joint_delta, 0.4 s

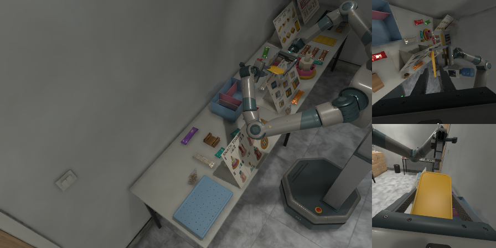R joints 108 38 -137 103 -147 -35 49, 597 -32 369, 1 96 -29, 100 -1 0, 113. L joints 58 41 -38 104 -71 75 52, 597 95 444, 0 -87 -50, 0 -50 87, 35. Torso joints 806. Base. Camera -71 1330 1560, 51 -40 -76, -70 -71 -10

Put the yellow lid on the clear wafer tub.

R500500500500500500500490 L487462469510450464518500 B500500500
